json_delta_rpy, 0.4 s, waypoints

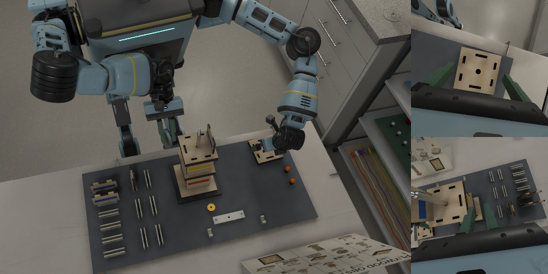R 402 -25 275, 57 -7 -82, -12 -99 0, 22. L 434 357 65, -42 4 -91, 7 100 1, 110. Base. Camera 984 -207 1250, -47 25 -84, 38 92 7

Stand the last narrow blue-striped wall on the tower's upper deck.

{"right": {"position": {"x": -15.5, "y": -101.0, "z": -119.0}, "rotation": {"roll": 0.3, "pitch": 0.4, "yaw": 0.5}}, "left": {"position": {"x": 0.4, "y": -0.1, "z": 0.4}}}
